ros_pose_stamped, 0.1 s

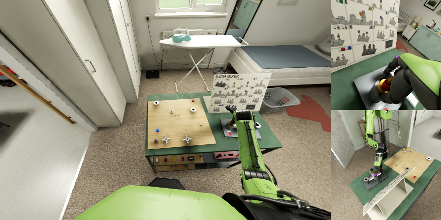R 551 -417 86, 10 7 -99, 54 -84 0, 17, tips 6 24 124, 24 69 126, 7 44 70, -10 42 62. Base. Camera 124 6 734, 60 5 -80, 9 -100 0
pose: {position: {x: 0.5512, y: -0.4174, z: 0.0862}, orientation: {x: -0.958, y: -0.282, z: -0.058, w: 0.018}}
gripper: {position: 0.0174}
thumb: {thumb_x: 0.0062, thumb_y: 0.0242, thumb_z: 0.1244}
index: {index_x: 0.0242, index_y: 0.0694, index_z: 0.1259}
middle: {middle_x: 0.0066, middle_y: 0.0438, middle_z: 0.0697}
ring: {ring_x: -0.0100, ring_y: 0.0417, ring_z: 0.0619}
base: {forward: 0.0000, left: 0.0000, turn_left: 0.000}

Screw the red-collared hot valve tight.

pose: {position: {x: 0.5513, y: -0.4172, z: 0.0862}, orientation: {x: -0.958, y: -0.281, z: -0.057, w: 0.017}}
gripper: {position: 0.0053}
thumb: {thumb_x: -0.0019, thumb_y: 0.0339, thumb_z: 0.1244}
index: {index_x: 0.0311, index_y: 0.0607, index_z: 0.1253}
middle: {middle_x: 0.0066, middle_y: 0.0438, middle_z: 0.0689}
ring: {ring_x: -0.0099, ring_y: 0.0416, ring_z: 0.0616}
